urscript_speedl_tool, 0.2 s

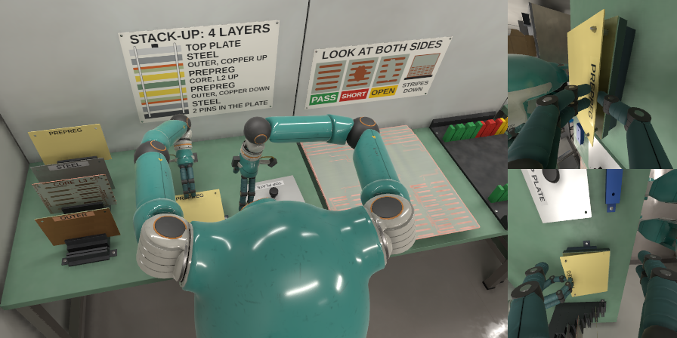R -11 929 741, -18 98 -3, 21 1 -98, 126, tips 0 -75 146, 12 74 147, -12 74 147. L -181 1039 800, 17 60 -79, -13 80 58, 6, tips 0 13 146, 12 -10 146, -12 -10 146. Base. Camera 1115, 2 75 66, 100 -3 0

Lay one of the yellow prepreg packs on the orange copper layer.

speedl(in_tool([0.000, 0.000, 0.000, 0.00, 0.00, 0.00]), a=5) # right
rq_move(0) # right
set_thumb([0.000, 0.000, 0.000]) # right
set_index([0.000, 0.000, 0.000]) # right
set_middle([0.000, 0.000, 0.000]) # right
speedl(in_tool([0.000, 0.020, -0.026, -0.18, -0.02, 0.02]), a=5) # left
rq_move(226) # left
set_thumb([0.000, 0.008, -0.001]) # left
set_index([0.000, -0.007, 0.000]) # left
set_middle([0.000, -0.007, 0.000]) # left
set_base([0.000, 0.000, 0.00])
